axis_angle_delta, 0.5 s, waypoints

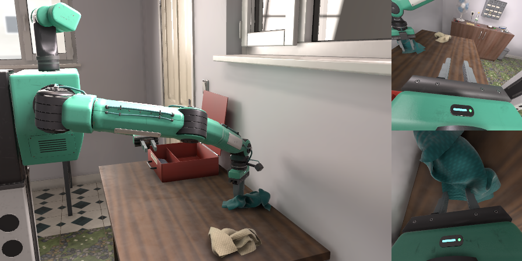R 733 -123 21, 0 0 -100, -75 -66 0, 43. L 426 136 186, 1 -98 -21, -100 -1 0, 31. Base. Camera 130 -1332 618, 32 92 -23, 94 -33 -2

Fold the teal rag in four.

right position: 0.1 0.0 -0.8; rotation: 0.39 -0.86 0.32 0.1
left position: 0.0 0.0 0.0; rotation: 0.88 0.37 0.31 0.1
base: 0.0 0.0 0.0
